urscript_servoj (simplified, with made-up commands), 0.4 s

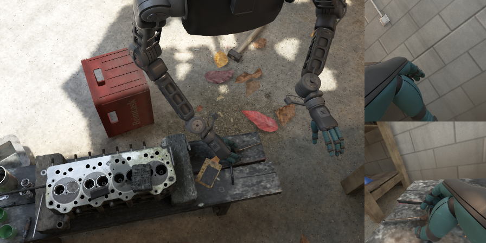R joints -18 10 -30 79 101 -13 -51, 307 18 18, 1 75 -66, 99 6 8, 36, tips 15 22 124, 24 72 125, 6 73 126, -9 39 69. L joints -28 37 -19 125 -62 -38 87, 449 251 279, 70 5 -71, -71 -5 -70, 96, tips 15 12 123, 21 -106 124, 4 -106 125, -13 -107 122. Torso joints 115. Base. Camera 838 -327 1432, -45 9 -89, 20 98 0
right: servoj([-0.3210, 0.1832, -0.5192, 1.3795, 1.7581, -0.2346, -0.8823])
right: rq_move(160)
right: set_thumb([0.015, 0.022, 0.124])
right: set_index([0.024, 0.072, 0.125])
right: set_middle([0.006, 0.073, 0.126])
right: set_ring([-0.009, 0.039, 0.069])
left: servoj([-0.4832, 0.6381, -0.3235, 2.1834, -1.0833, -0.6583, 1.5238])
left: rq_move(0)
left: set_thumb([0.015, 0.012, 0.123])
left: set_index([0.021, -0.106, 0.124])
left: set_middle([0.004, -0.106, 0.125])
left: set_ring([-0.013, -0.107, 0.122])
set_torso([0.115])
set_base([0.000, 0.000, 0.0000])

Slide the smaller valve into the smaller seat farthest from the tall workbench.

right: servoj([-0.2623, 0.2216, -0.5641, 1.3464, 1.7370, -0.3153, -0.8568])
right: rq_move(198)
right: set_thumb([0.015, 0.027, 0.125])
right: set_index([0.024, 0.062, 0.126])
right: set_middle([0.006, 0.063, 0.126])
right: set_ring([-0.010, 0.040, 0.066])
left: servoj([-0.4876, 0.6404, -0.3208, 2.1855, -1.0842, -0.6579, 1.5260])
